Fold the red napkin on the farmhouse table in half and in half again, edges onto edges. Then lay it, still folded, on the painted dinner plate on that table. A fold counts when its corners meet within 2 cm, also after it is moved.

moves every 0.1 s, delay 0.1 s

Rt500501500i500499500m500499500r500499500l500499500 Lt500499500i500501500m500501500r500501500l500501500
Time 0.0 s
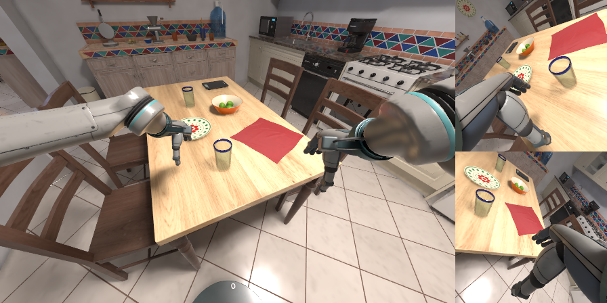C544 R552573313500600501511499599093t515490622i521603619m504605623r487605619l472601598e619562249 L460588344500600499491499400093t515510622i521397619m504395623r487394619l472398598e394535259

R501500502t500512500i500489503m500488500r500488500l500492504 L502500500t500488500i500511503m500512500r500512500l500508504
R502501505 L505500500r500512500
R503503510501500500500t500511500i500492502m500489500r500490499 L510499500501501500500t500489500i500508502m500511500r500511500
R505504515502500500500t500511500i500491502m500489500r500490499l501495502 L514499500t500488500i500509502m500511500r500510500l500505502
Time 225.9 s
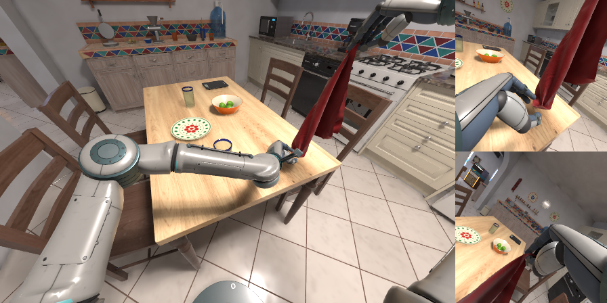C544 R583523370476587544459450576000t515546619i521557622m504554622r487552620l472554607e608558275 L557603352580557521519510402033t515476622i521428624m504428623r487428620l472426608e442559302

Li500500499
hold
Lt500506500i500495500m500495500r500495500l500494499
hold
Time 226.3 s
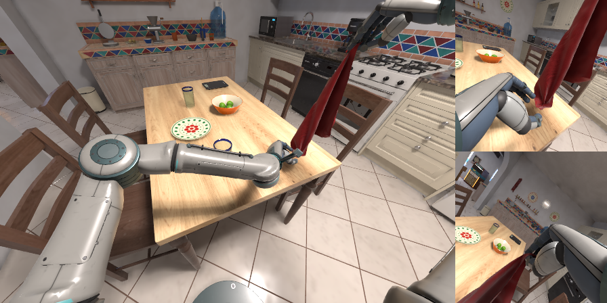C544 R583523370476587544459450576000t515546619i521557622m504554622r487552620l472554607e608558275 L557603352580557521519510402035t515477622i521427623m504427623r487427620l472426608e442559302

hold
hold
L499499500t500505500i500495500m500495500r500495500l500496499
L496496499m500495500r500494500l500496499
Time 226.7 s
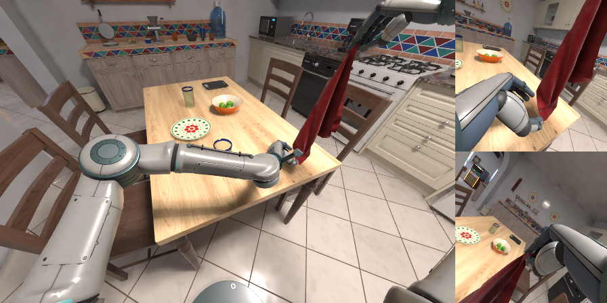C544 R583523370476587544459450576000t515546619i521557622m504554622r487552620l472554607e608558275 L557603352580557521519510402045t515483622i521423623m504422623r487422620l472420607e441559302

L492492498
L487488496
L484484495
L484484496
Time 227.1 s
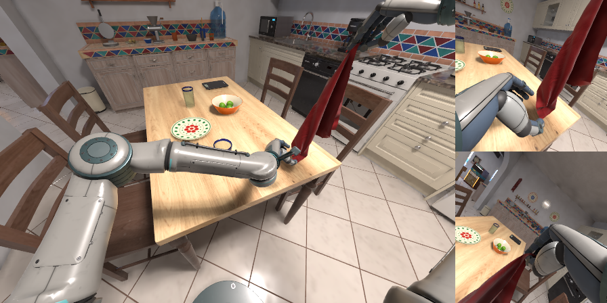C544 R583523370476587544459450576000t515546619i521557622m504554622r487552620l472554607e608558275 L553599351580557522519510402054t515487622i521418623m504418623r487417620l472416606e436555301

L487487496
L490491497
L494495499
L498497500
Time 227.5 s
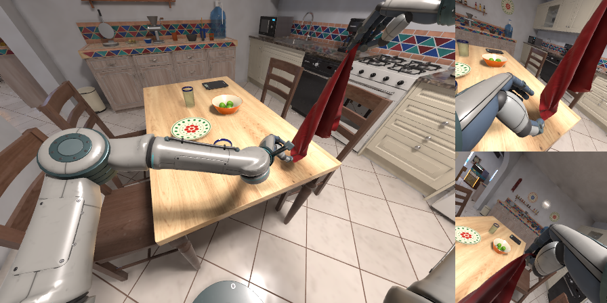C544 R583523370476586544459450576000t515546619i521557622m504554622r487552620l472554607e608558275 L548594349580557522519510402054t515487622i521418623m504418623r487417620l472416606e431552299

hold
L500500500
hold
hold
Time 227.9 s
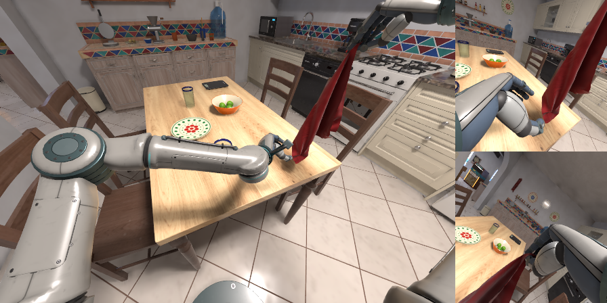C544 R583523370476587544459450576000t515546619i521557622m504554622r487552620l472554607e608558275 L548594349580557521519510402054t515487622i521418623m504418623r487417620l472416606e431552299

hold
hold
hold
hold
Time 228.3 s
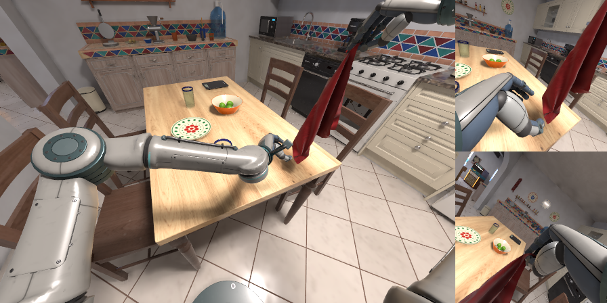C544 R583523370476587544459450576000t515546619i521557622m504554622r487552620l472554607e608558275 L547594349580557521519510402054t515487622i521418623m504418623r487417620l472416606e431552299

hold
hold
hold
hold
hold
